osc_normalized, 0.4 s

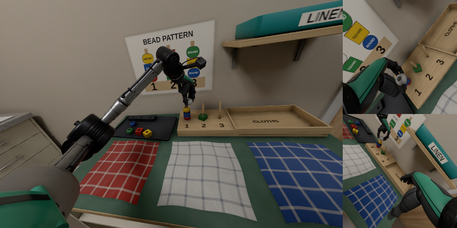R 515 -189 265, 9 0 -100, 74 67 7, 96, tips 15 -12 123, 21 106 124, 4 106 125, -13 107 122, -28 104 102. L 638 252 159, -1 0 -100, -100 -1 1, 30, tips 15 -24 124, 24 -69 125, 6 -70 125, -10 -42 56, -22 -42 51. Base. Head 32 17. Camera 200 49 381, 71 50 -50, 51 -85 -14

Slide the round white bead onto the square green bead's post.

[0.000, 0.000, 0.000, 0.000, 0.000, 0.000, -1.00, 0.000, 0.000, 0.000, 0.000, 0.000, 0.000, 0.000, 0.000, 0.000, 0.000, 0.000, 0.000, 0.000, 0.000, 0.000, 0.193, -0.194, -0.005, -0.006, -0.011, -0.345, 0.68, 0.000, 0.000, 0.000, 0.000, 0.000, 0.000, 0.000, 0.000, 0.000, 0.000, 0.000, 0.000, 0.000, 0.000, 0.000, 0.000, 0.000, 0.000, 0.000, 0.000]
